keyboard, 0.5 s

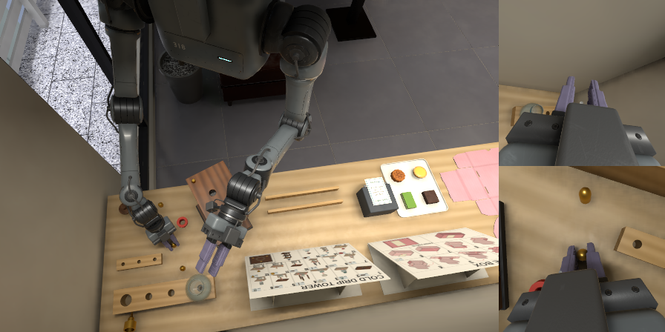R -297 1144 196, 31 87 -39, -78 0 -62, 19. L -98 717 68, -42 28 -87, -76 -63 16, 26. Base. Camera 1164, 0 90 43, 100 0 0

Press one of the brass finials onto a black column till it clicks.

R> r61 x10
